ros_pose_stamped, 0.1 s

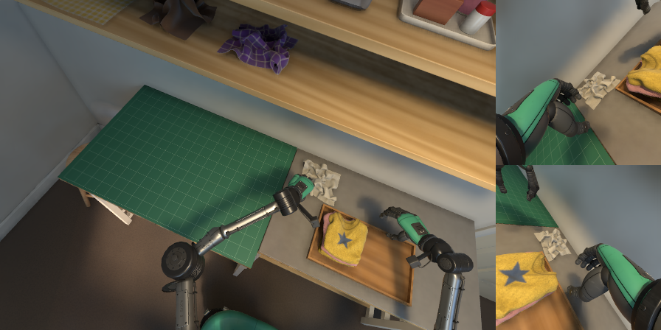R 661 -210 212, 20 13 -97, 82 52 24, 50, tips 15 15 124, 21 79 125, 4 79 125, -12 80 122, -27 82 109. L 663 104 190, 20 -9 -98, -91 36 -22, 50, tips 15 -14 124, 21 -79 126, 4 -79 125, -13 -80 121, -27 -82 109. Base. Camera 242 260 1007, 49 7 -87, 35 -93 12
right_pose: {position: {x: 0.6614, y: -0.2105, z: 0.2120}, orientation: {x: 0.477, y: 0.870, z: 0.109, w: 0.057}}
right_gripper: {position: 0.0496}
right_thumb: {thumb_x: 0.0148, thumb_y: 0.0146, thumb_z: 0.1244}
right_index: {index_x: 0.0210, index_y: 0.0790, index_z: 0.1252}
right_middle: {middle_x: 0.0038, middle_y: 0.0795, middle_z: 0.1254}
right_ring: {ring_x: -0.0125, ring_y: 0.0798, ring_z: 0.1220}
right_little: {little_x: -0.0273, little_y: 0.0818, little_z: 0.1091}
left_pose: {position: {x: 0.6629, y: 0.1043, z: 0.1898}, orientation: {x: -0.556, y: 0.824, z: -0.093, w: 0.058}}
left_gripper: {position: 0.0503}
left_thumb: {thumb_x: 0.0149, thumb_y: -0.0141, thumb_z: 0.1244}
left_index: {index_x: 0.0210, index_y: -0.0794, index_z: 0.1256}
left_middle: {middle_x: 0.0041, middle_y: -0.0795, middle_z: 0.1254}
left_ring: {ring_x: -0.0126, ring_y: -0.0800, ring_z: 0.1214}
left_little: {little_x: -0.0271, little_y: -0.0822, little_z: 0.1092}
base: {forward: 0.0000, left: 0.0000, turn_left: 0.000}

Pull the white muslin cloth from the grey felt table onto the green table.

right_pose: {position: {x: 0.6645, y: -0.2110, z: 0.2095}, orientation: {x: 0.477, y: 0.870, z: 0.108, w: 0.056}}
right_gripper: {position: 0.0498}
right_thumb: {thumb_x: 0.0149, thumb_y: 0.0148, thumb_z: 0.1244}
right_index: {index_x: 0.0207, index_y: 0.0783, index_z: 0.1252}
right_middle: {middle_x: 0.0038, middle_y: 0.0802, middle_z: 0.1254}
right_ring: {ring_x: -0.0125, ring_y: 0.0796, ring_z: 0.1220}
right_little: {little_x: -0.0274, little_y: 0.0816, little_z: 0.1091}
left_pose: {position: {x: 0.6659, y: 0.1039, z: 0.1874}, orientation: {x: -0.556, y: 0.824, z: -0.091, w: 0.057}}
left_gripper: {position: 0.0501}
left_thumb: {thumb_x: 0.0150, thumb_y: -0.0139, thumb_z: 0.1244}
left_index: {index_x: 0.0210, index_y: -0.0795, index_z: 0.1255}
left_middle: {middle_x: 0.0041, middle_y: -0.0800, middle_z: 0.1253}
left_ring: {ring_x: -0.0127, ring_y: -0.0803, ring_z: 0.1213}
base: {forward: 0.0204, left: -0.0017, turn_left: 0.015}
